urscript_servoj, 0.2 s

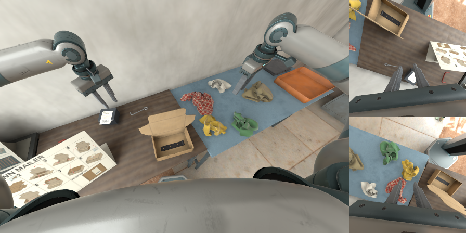R joints 75 64 -64 118 88 -102 21, 522 -368 397, 5 1 -100, -52 85 -1, 40. L joints 89 53 -85 122 -91 94 -62, 518 266 376, 4 2 -100, -76 66 -1, 38. Torso joints 900. Base. Head -6 57. Camera 127 -9 812, 54 -5 -84, -10 -100 0
servoj([1.3163, 1.1125, -1.1178, 2.0652, 1.5424, -1.7815, 0.3732]) # right
rq_move(175) # right
servoj([1.5503, 0.9318, -1.4824, 2.1379, -1.5918, 1.6442, -1.0823]) # left
rq_move(180) # left
set_torso([0.900])
set_base([0.000, 0.000, 0.0000])
set_head([-0.0976, 0.9910])

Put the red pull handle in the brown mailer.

servoj([1.3161, 1.1120, -1.1180, 2.0638, 1.5419, -1.7816, 0.3722]) # right
servoj([1.4665, 1.0843, -1.5031, 2.1165, -1.6620, 1.5716, -1.2901]) # left
set_base([0.000, 0.000, -0.0001])
